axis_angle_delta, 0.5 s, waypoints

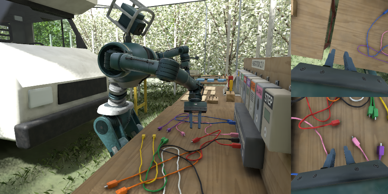R 443 -152 43, 7 -49 -87, -99 -16 1, 28. L 339 373 232, 20 -1 -98, -2 -100 0, 28. Base. Camera 530 -1119 368, -33 93 -18, 94 33 -2

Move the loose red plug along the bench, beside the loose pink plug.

right position: 0.4 -3.5 2.6; rotation: 0.01 -0.01 1.00 33.8
base: 0.0 0.0 0.0
